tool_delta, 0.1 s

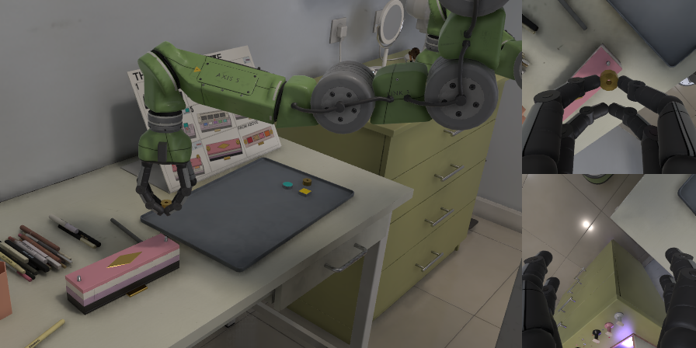R 442 491 1424, 0 100 0, -100 0 -2, 126, tips 18 -74 147, 18 74 147, -18 74 147, -18 -74 147. L -141 554 977, 1 100 -7, 100 0 2, 17, tips 18 16 146, 18 -17 146, -18 -7 144, -18 7 144. Base. Camera 695, 3 44 90, 100 -6 0

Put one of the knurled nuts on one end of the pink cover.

R500500500 L497498514500500499485t500494498i500509497m500501499r500499499 B500500500
